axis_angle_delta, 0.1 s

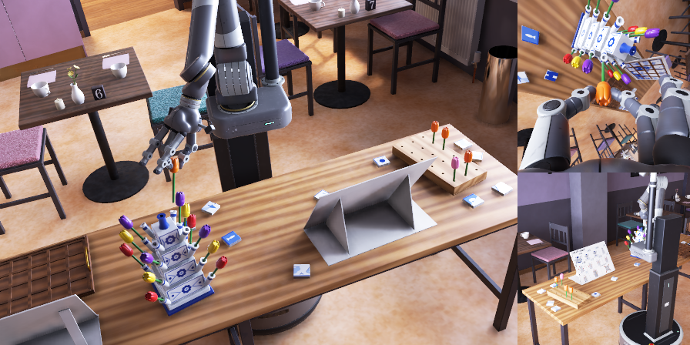R 418 -244 403, 26 -43 -86, 61 -62 49, 20, tips 0 -24 175, 30 101 174, 0 19 178, -30 100 175. Base. Camera 1730 -144 1296, -79 9 -60, 19 98 -10

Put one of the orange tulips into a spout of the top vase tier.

position: 1.1 -0.3 -1.2; rotation: -0.57 -0.82 0.02 0.9; gripper: 0.5; thumb: 0.0 0.8 -0.3; middle: 0.0 -1.3 -0.5; ring: 0.0 0.0 0.0
base: 0.0 0.0 0.0
